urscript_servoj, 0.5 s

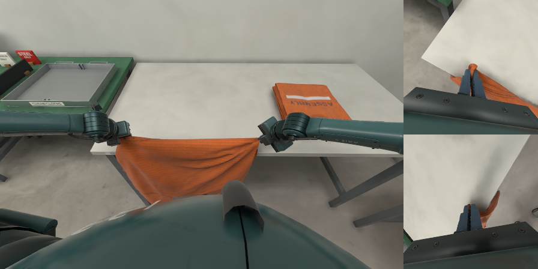R joints 81 38 -112 94 -126 43 -59, 548 -150 863, 45 17 -88, -60 -66 -44, 4. L joints 87 70 -122 112 -143 54 94, 456 396 875, 47 23 -85, 46 -89 1, 5. Torso joints 455. Base. Head 10 50. Camera 105 14 1379, 63 11 -77, 17 -98 0
servoj([1.4202, 0.6622, -1.9619, 1.6326, -2.1908, 0.7429, -1.0366]) # right
rq_move(246) # right
servoj([1.5256, 1.2302, -2.1342, 1.9479, -2.4927, 0.9462, 1.6471]) # left
rq_move(243) # left
set_torso([0.455])
set_base([0.000, 0.000, 0.0000])
set_head([0.1757, 0.8726])

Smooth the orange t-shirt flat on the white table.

servoj([1.3766, 0.5237, -1.9265, 1.2987, -2.0741, 0.6002, -1.2174]) # right
rq_move(253) # right
servoj([1.4800, 1.0759, -2.0803, 1.6879, -2.4723, 0.8083, 1.5556]) # left
rq_move(239) # left
set_torso([0.457])
